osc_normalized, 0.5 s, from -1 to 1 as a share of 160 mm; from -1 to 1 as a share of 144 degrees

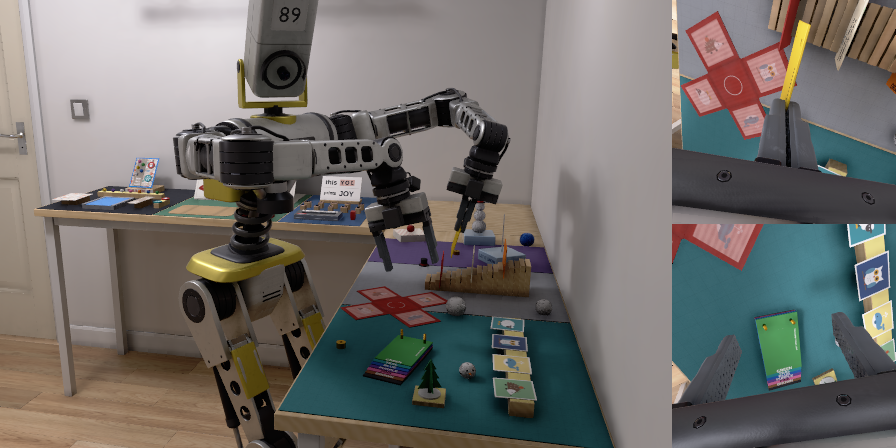R 435 -36 158, 26 12 -96, 91 31 28, 82. L 402 219 172, -23 -12 -97, 85 46 -26, 1. Base. Camera 1053 -1014 512, -62 75 -24, 77 63 0

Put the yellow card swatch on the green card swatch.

[-0.281, 0.521, 0.285, 0.054, -0.133, 0.066, -0.49, 0.184, -0.708, 0.142, -0.086, 0.153, 0.022, 1.00, 0.000, 0.000, 0.000]
